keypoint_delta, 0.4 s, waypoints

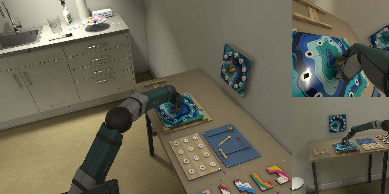R 110 853 964, 0 100 0, 57 0 82, 11, tips 17 28 106, 18 63 108, 6 44 70. Base. Camera 872, -5 61 79, 100 9 0

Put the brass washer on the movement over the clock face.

R501500500491500491505500509t500493501i499510500m500500503 B500500500
